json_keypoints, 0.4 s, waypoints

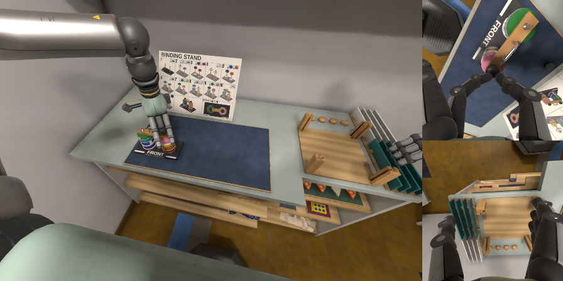R 472 -504 240, 0 0 -100, 0 100 0, 126, tips 0 -75 145, 23 74 147, 0 74 147, -23 74 147. L 518 285 160, 0 0 -100, 86 52 0, 5, tips 0 14 144, 23 -100 131, 0 -9 144, -23 -98 133. Base. Head 12 50. Camera 130 15 595, 63 13 -77, 20 -98 0
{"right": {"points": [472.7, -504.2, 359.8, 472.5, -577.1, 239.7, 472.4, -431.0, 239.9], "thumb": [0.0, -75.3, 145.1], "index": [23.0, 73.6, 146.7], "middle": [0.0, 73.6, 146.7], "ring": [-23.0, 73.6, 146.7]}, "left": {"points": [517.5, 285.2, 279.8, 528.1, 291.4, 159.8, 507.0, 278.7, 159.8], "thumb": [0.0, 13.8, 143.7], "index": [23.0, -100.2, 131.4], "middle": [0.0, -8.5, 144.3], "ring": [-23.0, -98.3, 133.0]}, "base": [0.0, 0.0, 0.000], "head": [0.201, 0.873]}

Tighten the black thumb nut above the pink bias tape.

{"right": {"points": [472.4, -504.6, 360.1, 472.4, -577.5, 240.0, 472.3, -431.4, 240.2]}, "left": {"points": [518.0, 285.1, 279.7, 521.1, 301.0, 159.8, 515.0, 269.6, 159.7], "thumb": [0.0, 15.7, 144.4], "index": [23.0, -103.3, 128.4], "middle": [0.0, -14.1, 146.4], "ring": [-23.0, -102.1, 129.1]}, "base": [-0.2, 0.6, -0.001], "head": [0.199, 0.873]}
